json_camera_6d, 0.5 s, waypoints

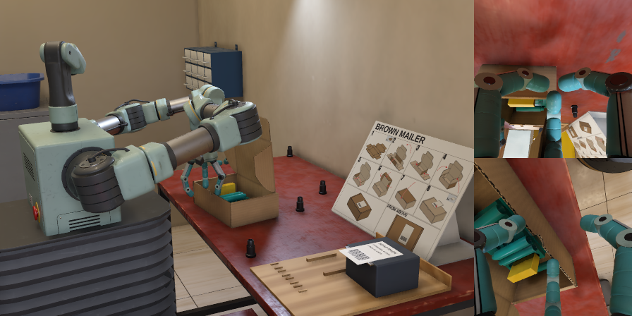R -96 92 1640, 5 96 28, -86 -10 50, 71, tips 0 -44 146, 38 22 147, -37 22 146. L -42 23 1882, 20 98 -7, 51 -4 86, 12, tips 0 15 132, 12 -7 132, -12 -6 131. Base. Camera 604, -3 -96 -26
{"right": {"position": [-0.096, 0.092, 1.640], "rotation": [-0.507, 0.266, -0.820, -0.860, -0.101, 0.500], "gripper": 0.071, "thumb": [0.000, -0.044, 0.146], "index": [0.038, 0.022, 0.147], "middle": [-0.037, 0.022, 0.146]}, "left": {"position": [-0.042, 0.023, 1.882], "rotation": [-0.839, 0.212, 0.502, 0.505, -0.040, 0.862], "gripper": 0.012, "thumb": [0.000, 0.015, 0.132], "index": [0.012, -0.007, 0.132], "middle": [-0.012, -0.006, 0.131]}, "base": [0.000, 0.000, 0.000]}

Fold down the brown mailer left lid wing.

{"right": {"position": [-0.096, 0.106, 1.642], "rotation": [-0.505, 0.239, -0.829, -0.863, -0.105, 0.495], "gripper": 0.075, "thumb": [0.000, -0.045, 0.148], "index": [0.038, 0.022, 0.147], "middle": [-0.042, 0.023, 0.149]}, "left": {"position": [-0.072, 0.039, 1.818], "rotation": [-0.957, 0.226, 0.181, 0.192, 0.029, 0.981], "gripper": 0.016, "thumb": [0.000, 0.015, 0.133], "index": [0.014, -0.008, 0.132], "middle": [-0.014, -0.008, 0.132]}, "base": [0.000, 0.000, 0.000]}
